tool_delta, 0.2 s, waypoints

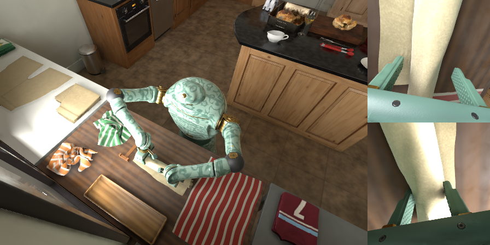R -207 1085 497, -4 100 -7, -49 -8 -86, 48. L -3 1074 383, 15 95 27, 50 -31 81, 82. Base. Camera 1920, 1 81 58, 100 -2 0

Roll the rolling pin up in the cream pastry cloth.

R500502503518499500490 L500498500517500500500 B500500500
